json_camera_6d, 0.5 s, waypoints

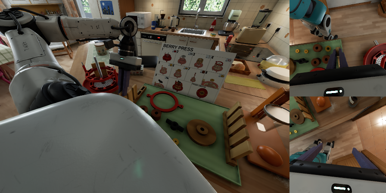R 369 215 -45, 0 72 70, 53 59 -61, 128. L -104 -19 471, -17 90 40, -89 -31 32, 11. Base. Head 58 44. Camera 470, 0 -72 -69
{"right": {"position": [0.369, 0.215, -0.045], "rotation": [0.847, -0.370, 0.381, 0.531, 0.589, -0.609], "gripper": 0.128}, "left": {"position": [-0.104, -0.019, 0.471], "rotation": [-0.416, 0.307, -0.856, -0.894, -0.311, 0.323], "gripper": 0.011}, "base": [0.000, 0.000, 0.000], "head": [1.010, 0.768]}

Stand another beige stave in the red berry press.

{"right": {"position": [0.369, 0.215, -0.045], "rotation": [0.847, -0.370, 0.381, 0.531, 0.589, -0.609], "gripper": 0.128}, "left": {"position": [-0.106, -0.104, 0.403], "rotation": [-0.332, 0.333, -0.882, -0.933, -0.252, 0.256], "gripper": 0.000}, "base": [0.000, 0.000, 0.000], "head": [1.008, 0.768]}
